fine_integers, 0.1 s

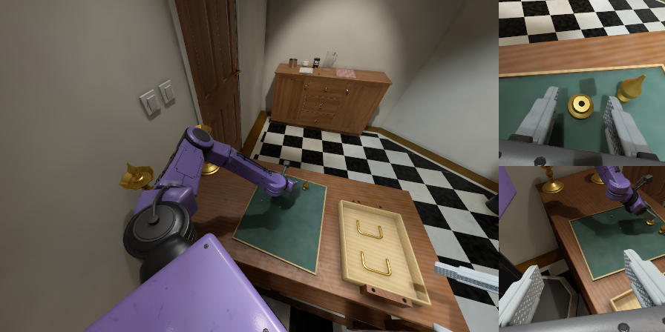R 373 -141 370, -13 83 -55, 97 21 9, 94. L 612 314 73, 77 11 -63, 14 -99 0, 54. Base. Head 48 46. Camera 105 59 734, 46 51 -72, 74 -67 0
37326,-14147,36997,-13944,-18077,-8512,9400,61243,31444,7265,-27708,-1980,-13302,5421,0,0,0,8330,8069

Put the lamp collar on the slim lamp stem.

37292,-14131,37007,-13936,-18074,-8509,9400,61514,31032,6808,-27771,-1648,-13412,5420,1,-4,0,8323,8068
